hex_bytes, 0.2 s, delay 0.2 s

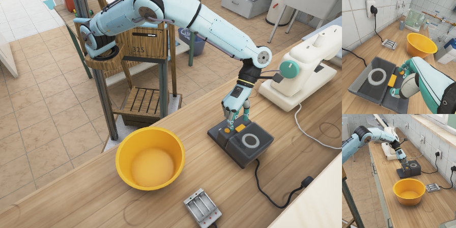R 237 607 444, 20 94 -28, -82 0 -58, 37, tips 15 11 124, 15 82 125, 6 43 74, -10 40 66, -22 39 59. Camera 723, -1 78 63, 100 2 0

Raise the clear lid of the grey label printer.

8177F7826800800800A2E8008008008007F1800800800800800800800800800800
